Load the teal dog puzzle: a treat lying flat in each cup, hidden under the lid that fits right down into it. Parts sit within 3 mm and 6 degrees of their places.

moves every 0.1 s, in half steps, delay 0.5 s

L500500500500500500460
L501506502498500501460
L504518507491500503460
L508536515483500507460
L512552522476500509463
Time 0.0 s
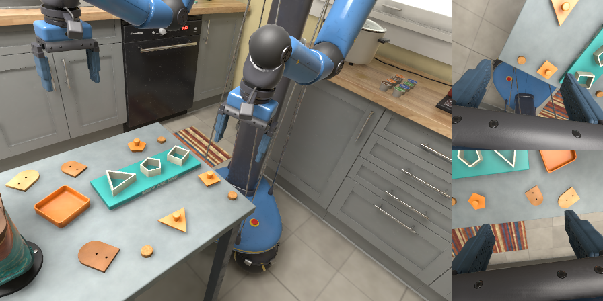C538 R426583400500600494433496426094e471551463 L524596376495600498411496546094e577558435

L513562527471502512500
L514568529466502515500
L515566527466502515500
L513560527468502515500
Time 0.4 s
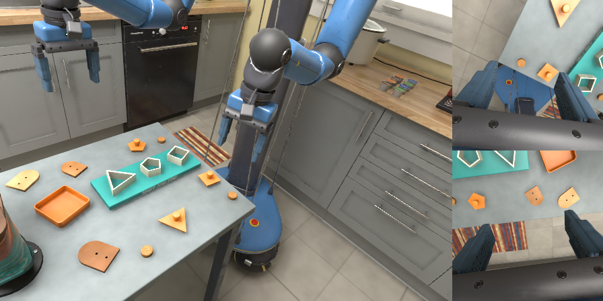C538 R426583400500600494433496426094e471551463 L524599377493600493411497546070e579559438

L508550521475502513500
L506534514483502507500
L504518507491500503500
L501508504
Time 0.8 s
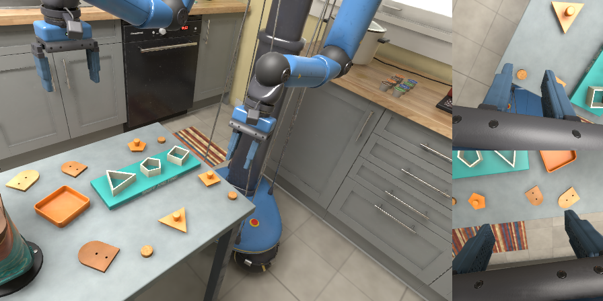C538 R426583400500600494433496426094e471551463 L527613383484595472412499547040e592563453

L499502502499500502500
L500500500
hold
R502504501 L500504500
